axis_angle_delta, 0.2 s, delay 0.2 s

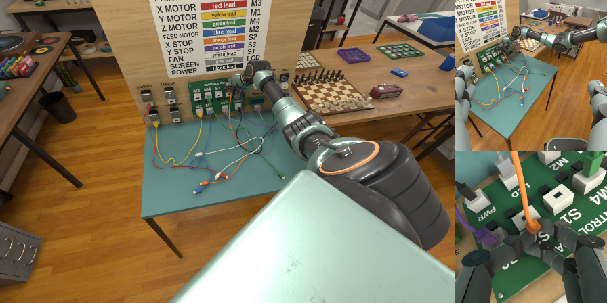R 680 -613 201, 69 -12 -71, 62 62 49, 0, tips 0 -5 142, 12 16 149, -12 -3 141. L 430 128 554, 0 -96 -29, -100 0 0, 126, tips 0 75 145, 12 -74 147, -12 -74 147. Base. Camera 107 -51 746, 45 -42 -78, -68 -73 0

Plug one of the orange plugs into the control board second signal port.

right position: -0.3 0.1 -0.4; rotation: 0.17 0.99 -0.02 0.4; thumb: 0.0 2.1 -1.3; index: 0.0 -3.3 -1.7; middle: 0.0 -1.1 -0.6
left position: 0.1 -0.1 0.0; rotation: 0.00 1.00 0.08 0.1
base: 0.0 0.0 0.0
